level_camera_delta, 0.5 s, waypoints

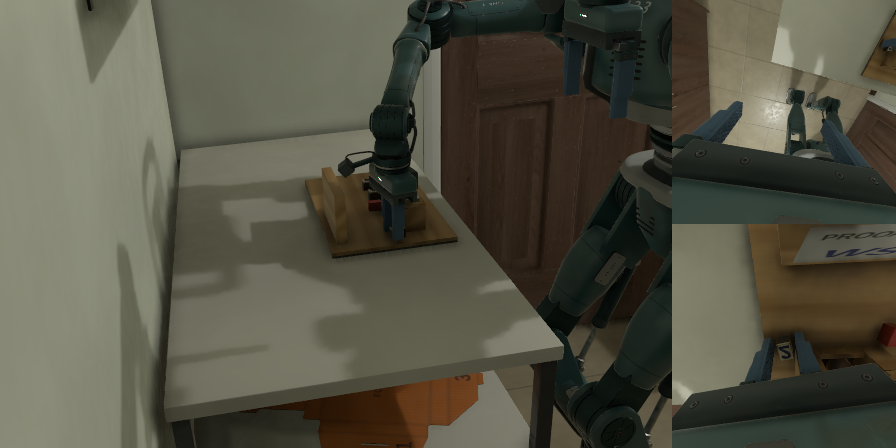R 73 588 1215, 0 100 0, -35 0 94, 30. L 325 271 930, 0 100 0, -20 0 98, 110. Base. Camera 618, -3 42 90, 100 6 0

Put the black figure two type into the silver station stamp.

R500500500500500500470 B500500500
